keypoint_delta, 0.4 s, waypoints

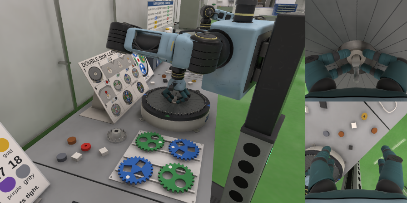R 297 279 1161, 0 100 0, 94 0 34, 112, tips 19 -66 131, 19 66 131, -19 66 131, -19 -66 131. L 124 457 852, 0 100 0, -90 0 44, 22, tips 19 20 107, 19 -18 107, -19 -18 107, -19 19 107. Base. Camera 503, 1 47 88, 100 -3 0

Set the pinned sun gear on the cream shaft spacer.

R499500500t500500500i500500500m500500500r500500500 L500494500491501504506501497t500504501i500495502m500496502r500504501 B500500500
